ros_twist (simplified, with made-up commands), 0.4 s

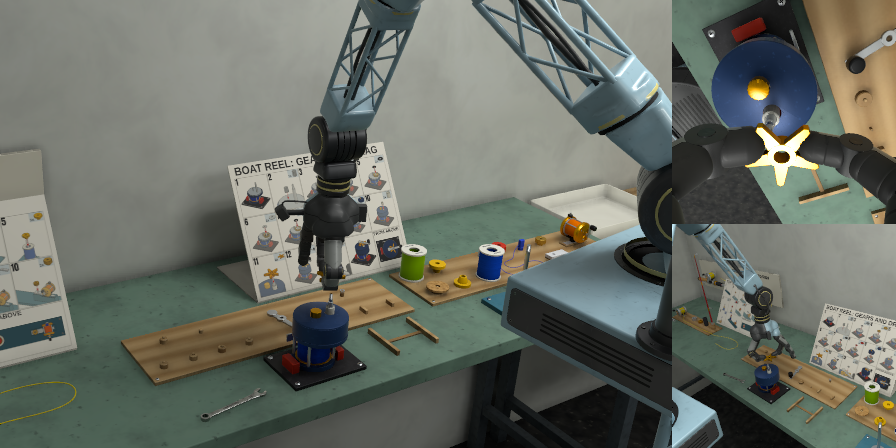R 631 152 165, 1 1 -100, 85 -53 0, 23, tips 0 -25 157, 30 96 176, 0 20 159, -30 96 176. Base. Camera -475 1153 926, 68 -62 -40, -65 -75 7

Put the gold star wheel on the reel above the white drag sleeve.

twist: {linear: {x: -0.068, y: -0.036, z: -0.017}, angular: {x: -0.01, y: 0.00, z: -0.50}}
gripper: {position: 0.008}
thumb: {thumb_x: 0.000, thumb_y: 0.000, thumb_z: 0.000}
index: {index_x: 0.000, index_y: 0.000, index_z: 0.000}
middle: {middle_x: 0.000, middle_y: 0.000, middle_z: 0.000}
ring: {ring_x: 0.000, ring_y: 0.000, ring_z: 0.000}
cmd_vel: {linear: {x: 0.000, y: 0.000}, angular: {z: 0.000}}
